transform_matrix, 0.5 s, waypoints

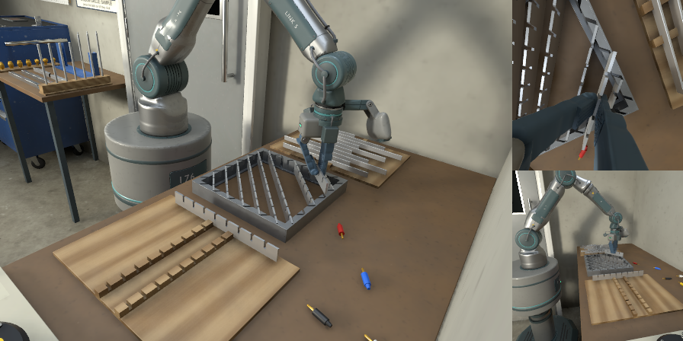R 570 89 878, 0 2 -100, 64 76 1, 3. Base. Camera 954 -575 1273, -59 66 -47, 72 69 6
matrix: -0.765 0.644 -0.002 0.570 0.644 0.765 0.021 0.089 0.015 0.014 -1.000 0.878; gripper: 0.003
base: 0.000 0.000 0.000

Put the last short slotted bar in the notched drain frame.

matrix: -0.759 0.651 0.027 0.571 0.651 0.759 -0.007 0.089 -0.025 0.012 -1.000 0.876; gripper: 0.000
